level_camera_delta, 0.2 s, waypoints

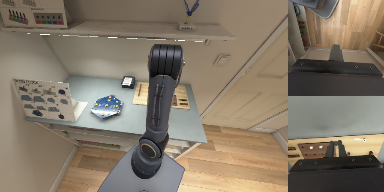R 105 594 477, 1 100 0, -100 1 10, 12. L -386 435 -266, -1 100 0, -13 0 -99, 0. Base. Head -54 49. Camera 687, 0 75 66, 100 0 0

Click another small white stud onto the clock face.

R445494491500484501488 L500500500 B500500500 E501500
